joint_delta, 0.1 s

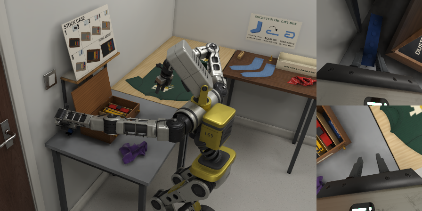R joints 129 50 -116 124 96 -77 76, 407 -190 161, 29 -3 -96, -12 -99 0, 39. L joints 86 28 -104 20 137 -68 -83, 668 311 43, 33 -47 -82, -89 -44 -10, 34. Torso joints 321. Base. Camera -529 1288 1199, 45 -71 -55, -82 -57 6

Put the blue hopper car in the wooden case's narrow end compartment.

R500500500501499500501500 L481428468312570390458494 B500500500
